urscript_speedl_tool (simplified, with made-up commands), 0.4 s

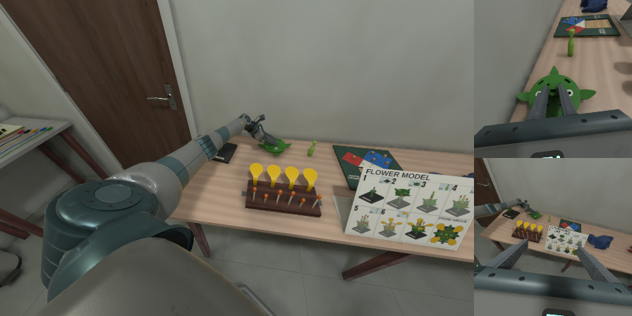R 466 36 -79, 4 62 78, 100 -2 -4, 128. L 236 617 781, 79 61 10, 13 0 -99, 26. Base. Head 39 44. Camera 1515, 0 70 72, 100 0 0

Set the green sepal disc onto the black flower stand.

right: speedl(in_tool([0.001, -0.001, 0.000, 0.00, 0.00, 0.00]), a=5)
right: rq_move(0)
left: speedl(in_tool([0.008, -0.010, -0.203, 0.44, 0.00, -0.34]), a=5)
left: rq_move(255)
set_base([0.000, 0.000, 0.000])
set_head([0.00, 0.00])
